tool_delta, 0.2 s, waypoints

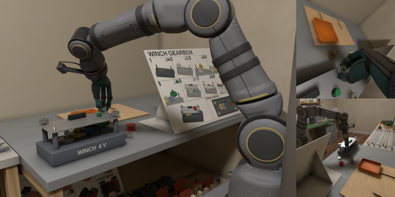R -138 190 779, -1 100 -1, 32 1 95, 15, tips 12 25 105, 21 52 105, 6 52 105. Base. Camera 290, 0 20 98, 100 1 0

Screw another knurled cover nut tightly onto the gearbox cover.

R500501499499500514485t501506498i499498499m500498499 B500500500
